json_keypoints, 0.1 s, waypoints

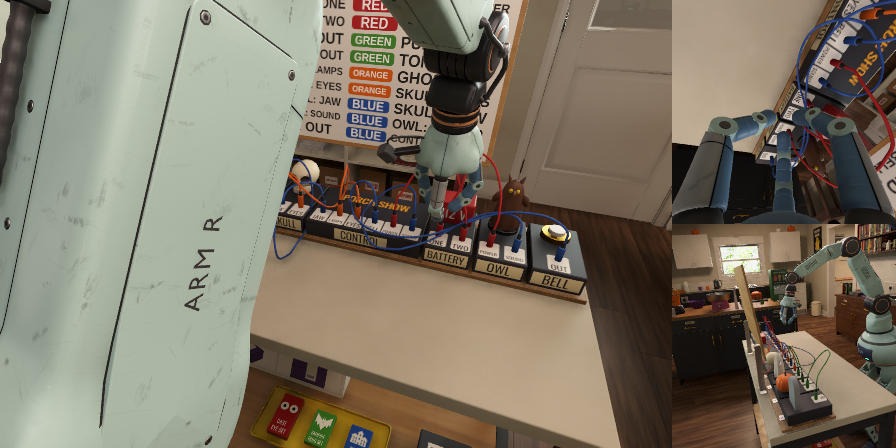R 512 -102 166, 21 -1 -98, 98 -7 21, 23, tips 0 -19 146, 17 10 146, -17 9 146. Base. Camera -41 -134 491, 77 30 -56, 36 -93 0
{"arm": {"points": [487.3, -100.4, 283.5, 491.3, -100.1, 161.7, 532.9, -103.0, 170.5], "thumb": [0.0, -19.2, 146.2], "index": [16.7, 9.7, 146.4], "middle": [-16.8, 9.4, 146.3]}, "base": [0.0, 0.0, 0.000]}

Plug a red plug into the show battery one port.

{"arm": {"points": [467.0, -103.5, 329.0, 468.6, -103.2, 207.1, 510.9, -105.2, 215.3], "thumb": [0.0, -18.6, 146.6], "index": [16.6, 9.6, 146.3], "middle": [-17.1, 9.9, 146.4]}, "base": [0.0, -0.6, 0.000]}
